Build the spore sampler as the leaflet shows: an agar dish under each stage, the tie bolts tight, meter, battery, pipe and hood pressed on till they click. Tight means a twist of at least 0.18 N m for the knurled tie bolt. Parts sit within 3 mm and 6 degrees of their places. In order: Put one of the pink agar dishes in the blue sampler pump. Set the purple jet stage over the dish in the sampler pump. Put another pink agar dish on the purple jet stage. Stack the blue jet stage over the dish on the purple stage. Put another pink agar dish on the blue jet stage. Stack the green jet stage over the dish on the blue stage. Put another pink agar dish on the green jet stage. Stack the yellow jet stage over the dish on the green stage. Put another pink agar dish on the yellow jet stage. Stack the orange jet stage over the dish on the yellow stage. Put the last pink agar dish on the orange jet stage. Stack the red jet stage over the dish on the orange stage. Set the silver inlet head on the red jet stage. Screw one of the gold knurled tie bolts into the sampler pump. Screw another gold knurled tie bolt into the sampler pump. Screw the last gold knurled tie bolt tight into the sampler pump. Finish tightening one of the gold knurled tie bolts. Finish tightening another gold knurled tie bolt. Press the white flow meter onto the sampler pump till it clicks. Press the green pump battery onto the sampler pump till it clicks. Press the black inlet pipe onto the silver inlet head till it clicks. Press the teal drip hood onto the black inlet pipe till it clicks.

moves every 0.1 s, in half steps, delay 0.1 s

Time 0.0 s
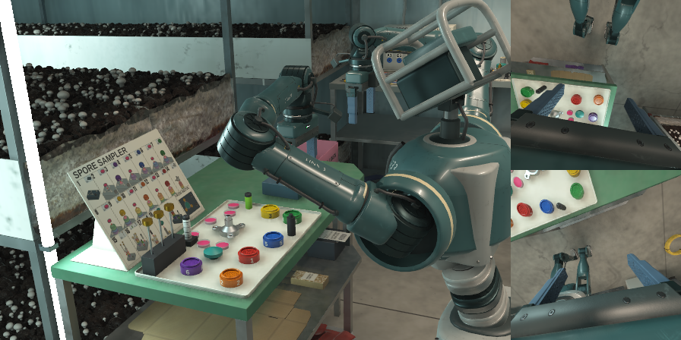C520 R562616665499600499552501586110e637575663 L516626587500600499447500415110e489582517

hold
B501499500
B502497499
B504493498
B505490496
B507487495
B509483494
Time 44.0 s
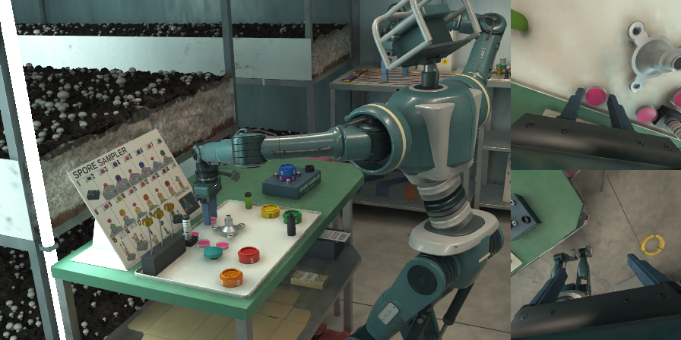C520 R609616785499600499571501570110e681575765 L453697689500600500472500404043e487621625

L500500500500500500497
hold
L500500500500500500497
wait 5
L505480504
L512462511
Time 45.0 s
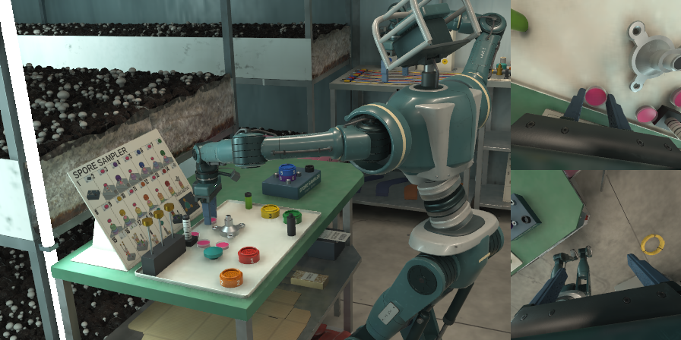C520 R609616785499600499571501570110e681575765 L453697689500600500472500404038e487621625

L533452532e500474510
L556456552
L571458565
L575460571501498498500
L578462573
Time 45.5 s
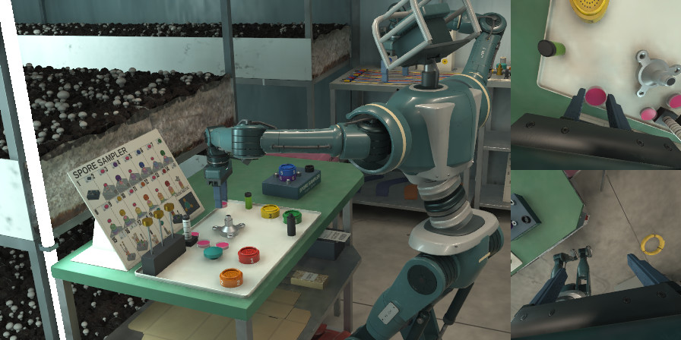C520 R609616785499600499571501570110e681575766 L463687699499600500472500404038e487616629

L579466574
L579470574e505476566
L579472574
L579474574500498500500
L579474574
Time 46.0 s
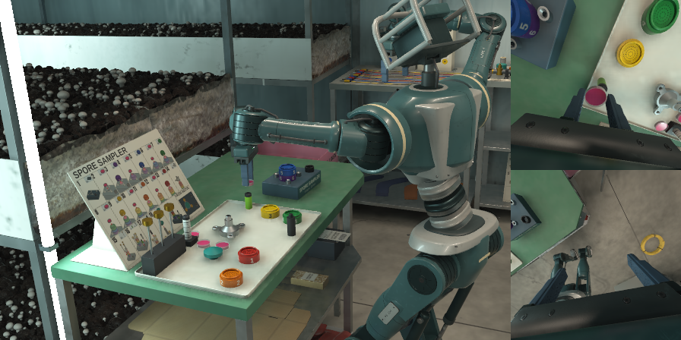C520 R609616785499600499571501570110e681575766 L484678719500600501473500404038e488611644

L581474575
L579478574
L576480572
L571484565e533486570
L556488552500498500500
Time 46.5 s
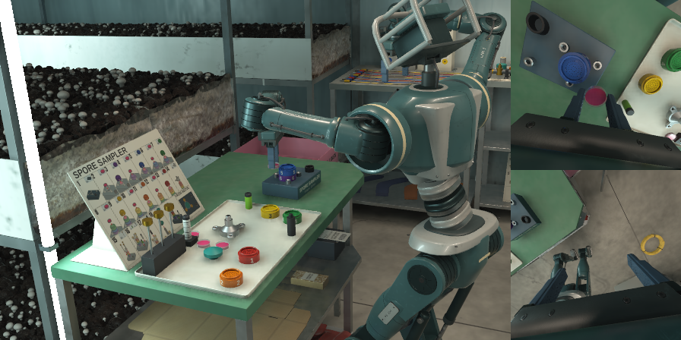C520 R609616785499600500571501570110e681575766 L505672738500600500474500403038e493608664

L540492537
L518498519
L505500506
L500500500501500498500
hold
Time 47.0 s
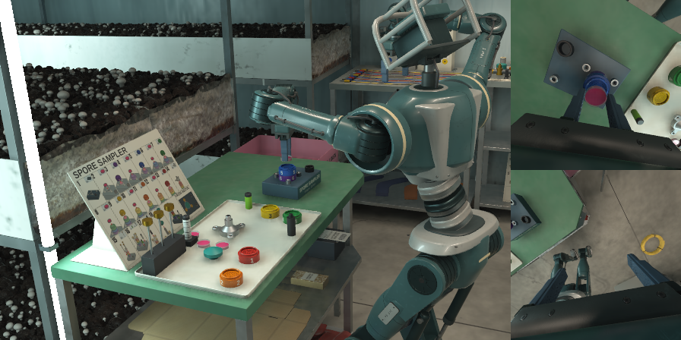C520 R609616785499600499571501570110e681575765 L514670746500600500475500403038e498606673

hold
hold
L498514499
L500526497
L501528498
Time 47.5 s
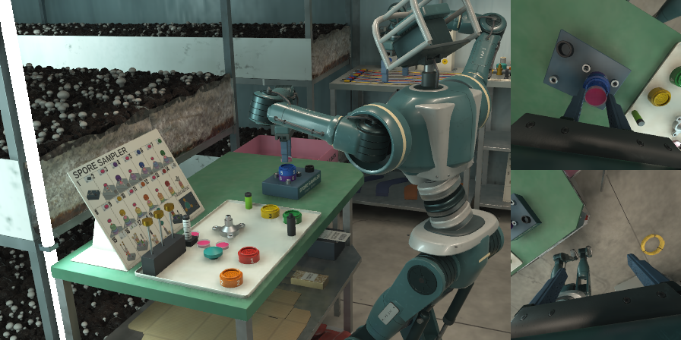C520 R609616785499600499571501570110e681575765 L514672746500600500475500403038e498607672

L501522498
L501518498
L500516500
hold
hold
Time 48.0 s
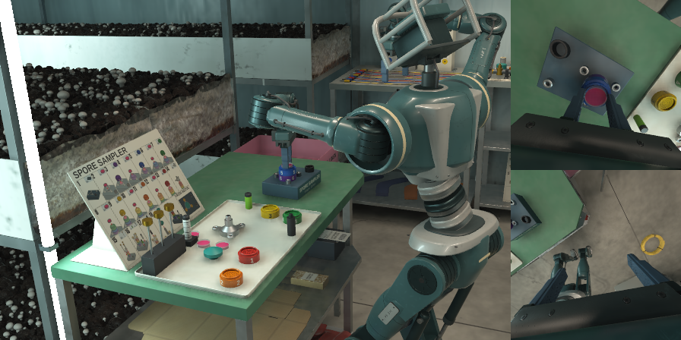C520 R609616785499600500571501570110e681575765 L514676746500600500475501403039e498610673

hold
L500502500
L498500499500500500510
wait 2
L500498500
hold
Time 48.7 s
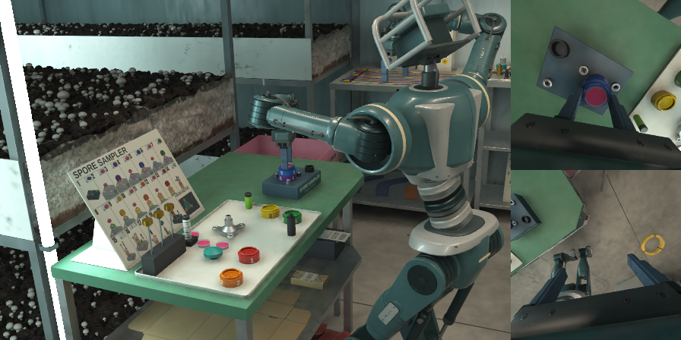C520 R609616785499600499571501570110e681575765 L514676746500600500475500403048e498610673

hold
hold
L500480497
L501464488500502500505
L500470453498504496500
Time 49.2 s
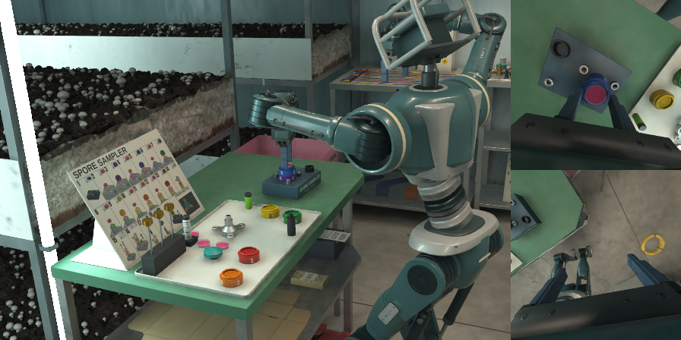C520 R609616785499600499571501570110e681575765 L514673745500600500475500403048e497609672

L501490416498504493506
L499508394497506490500
L501520391497506490505e468504406
L501530391496506492500
L500538393496506492504
